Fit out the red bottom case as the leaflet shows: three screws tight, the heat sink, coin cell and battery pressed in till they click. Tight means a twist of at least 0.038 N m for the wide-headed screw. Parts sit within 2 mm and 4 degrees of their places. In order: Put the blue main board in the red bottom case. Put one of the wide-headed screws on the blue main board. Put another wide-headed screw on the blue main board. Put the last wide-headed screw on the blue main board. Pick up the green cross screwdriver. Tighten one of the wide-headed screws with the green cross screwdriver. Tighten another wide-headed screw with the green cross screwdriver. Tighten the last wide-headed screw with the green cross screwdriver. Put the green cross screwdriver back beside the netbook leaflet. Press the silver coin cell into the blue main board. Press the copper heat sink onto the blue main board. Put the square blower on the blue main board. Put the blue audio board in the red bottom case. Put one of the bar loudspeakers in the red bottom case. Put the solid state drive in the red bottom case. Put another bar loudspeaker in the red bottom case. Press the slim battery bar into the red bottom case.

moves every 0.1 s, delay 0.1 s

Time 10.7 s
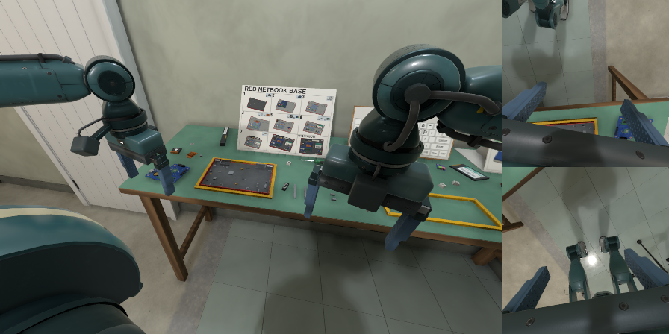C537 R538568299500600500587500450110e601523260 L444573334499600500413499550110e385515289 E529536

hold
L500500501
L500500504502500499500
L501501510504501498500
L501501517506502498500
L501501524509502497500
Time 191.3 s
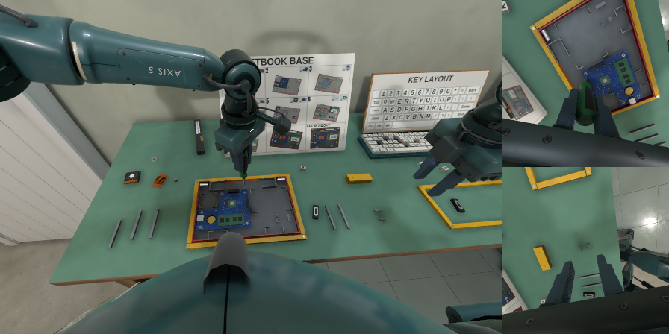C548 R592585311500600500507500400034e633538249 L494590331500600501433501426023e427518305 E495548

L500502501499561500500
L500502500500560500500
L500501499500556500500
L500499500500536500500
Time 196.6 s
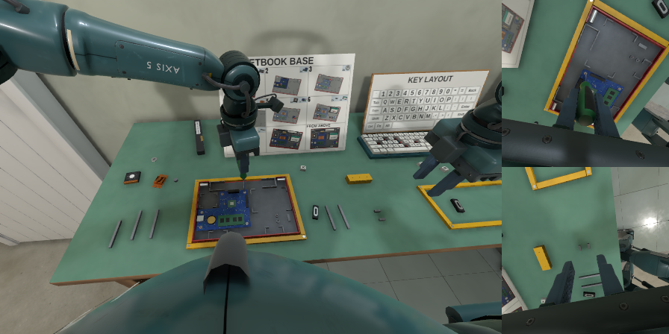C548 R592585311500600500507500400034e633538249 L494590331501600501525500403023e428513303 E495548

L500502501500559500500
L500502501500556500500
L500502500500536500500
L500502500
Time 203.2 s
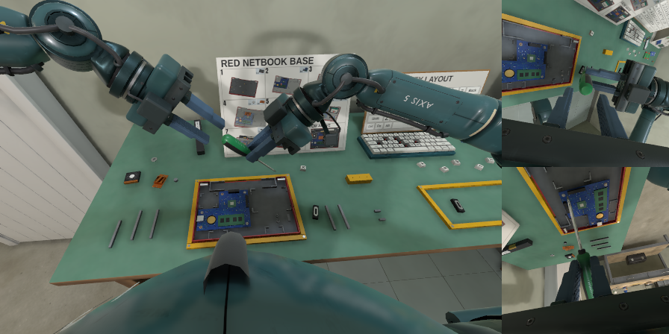C548 R499576325433574495508500400016e604548300 L482558323571570505570429505037e386506275 E495548

hold
hold
hold
R506502505500508499500 L493506503499504503500
R513504510500517496500 L484512508499510506500
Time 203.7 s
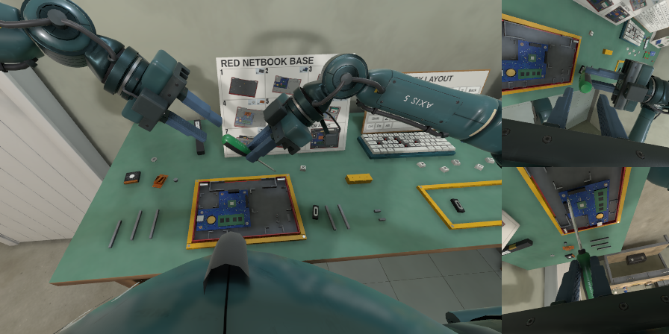C548 R499576325433574495508500400016e604548300 L482557323571571505570429505037e385506274 E495548

R523507516499528493500 L473519515500516509500
R531510522498537492500 L464525519501521512500
R536511524497542491500 L458529523503525514500
R538511524495545491500 L455531525504527515500e518508523
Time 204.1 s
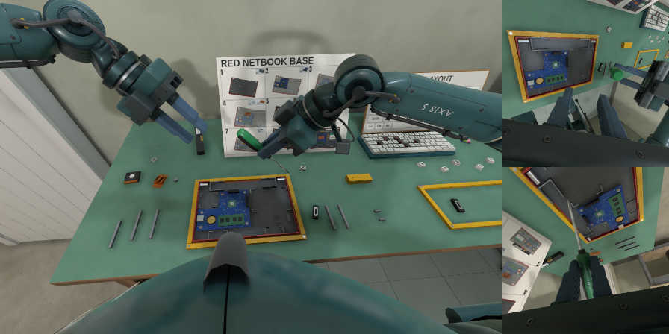C548 R508579332442580518469500405016e610545295 L471565329561579491578439489037e388511280 E495548

R539511523493546492500 L453532527505527516500
R540511522492546493500 L453532528507527515500
R540511520491546494500 L453532529509528514500
R539511519490545496500 L452532529510528513500
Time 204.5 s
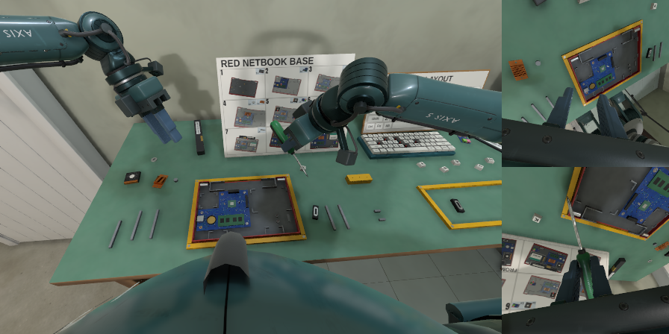C548 R525584341473588540417499445016e610542294 L451578340536591478577458453037e395515289 E495548

R538511518489545497500e493498507 L452531530512528512500
R538511517489546499500e494497506 L453530531513528511500
R537510516489546501500 L455530532514527510500
R536511515489545503500 L458530531514525508500
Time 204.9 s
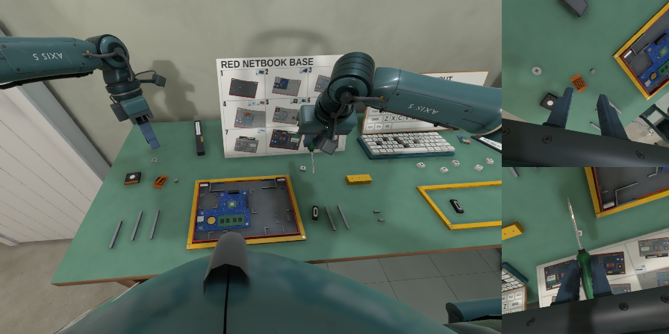C548 R542589349503594534400499510016e608542297 L431592353511598484556480419037e399522294 E495548

R535510515490545505500 L467528525512520506500
R534510515492545506500 L477527517509514504500
R533510516493545507500 L488524509505508502500
R531510516494544508500 L496520504
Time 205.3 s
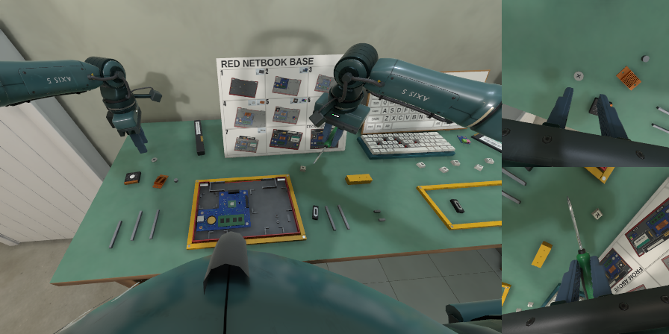C548 R558593356512598513429499571016e606544298 L417604363500600498530498405037e399528295 E495548

R528512515496543509500 L499511502
R524514514497540509500
R518516510498529507500
R512518507500517504500
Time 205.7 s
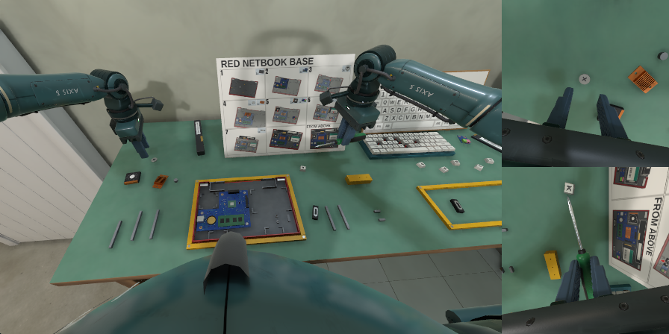C548 R570599362503600500486500599016e607547297 L416610364499600499527500404037e399531296 E495548

R508521505501508501500
R505524503
R502526501500500500500
R500525501
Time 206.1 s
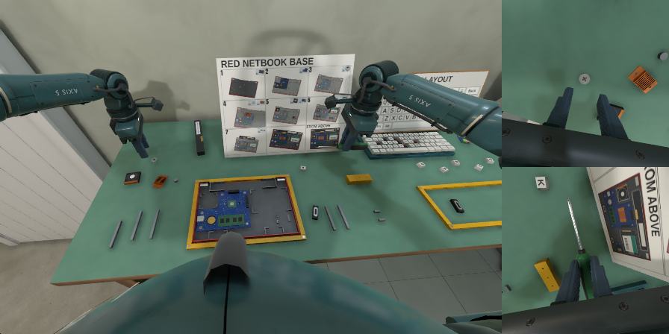C548 R574608364500600500503500600016e607551297 L416610364499600500527500404037e399531296 E495548

R499523501
R499519500
R500511500
hold
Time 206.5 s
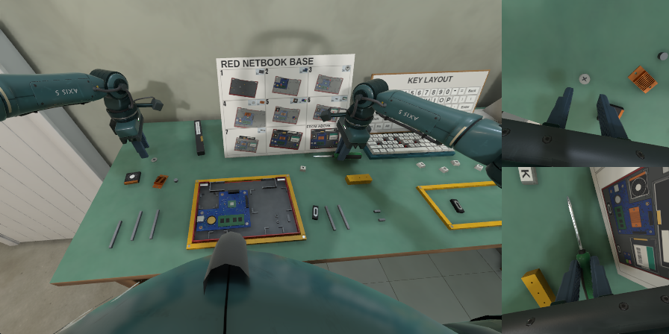C549 R574618364500600500502500600016e606555297 L416610364499600500527500404037e399531296 E495548

hold
hold
R500501499
R500503499
R501505499
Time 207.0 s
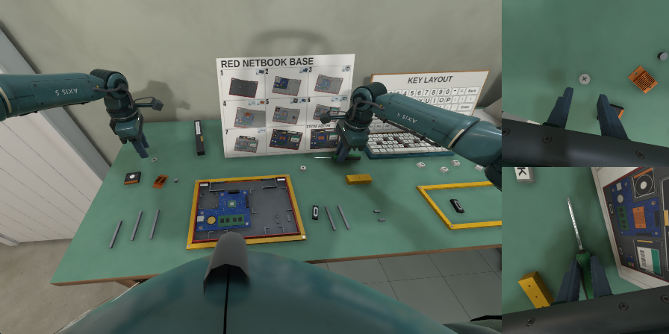C548 R574619364500600500502500600016e606555297 L416610364499600500527500404037e399531296 E495548

R500505500
R500500500
hold
hold
